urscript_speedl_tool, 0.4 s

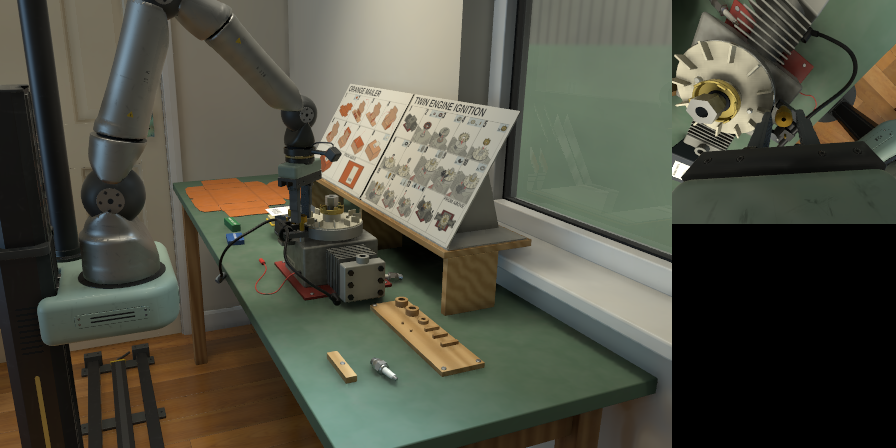R -79 372 1306, 0 100 0, -46 0 -89, 34. Base. Camera 539, 0 29 96, 100 0 0

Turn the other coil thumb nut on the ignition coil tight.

speedl(in_tool([0.000, 0.000, 0.000, -0.01, 0.00, -1.70]), a=5)
rq_move(177)
set_base([0.000, 0.000, 0.000])
